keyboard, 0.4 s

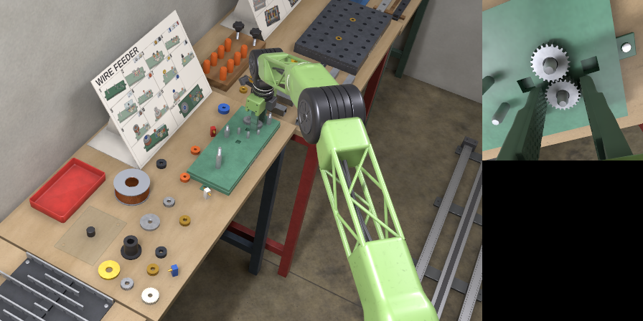R 174 1325 1420, 0 100 0, 53 0 85, 36. Base. Camera 1352, 7 72 69, 100 -9 0

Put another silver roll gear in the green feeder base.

> a11 r29 s13 z5
